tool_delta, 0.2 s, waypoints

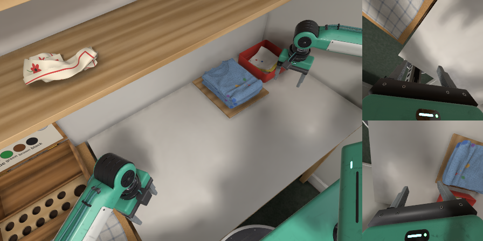R 371 736 700, 0 100 0, -86 0 51, 78. L -150 722 216, 16 98 -8, 42 0 91, 81. Base. Camera 938, -5 81 58, 100 7 0

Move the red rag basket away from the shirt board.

R531498497500501494502 L500500500500501501500 B500500500
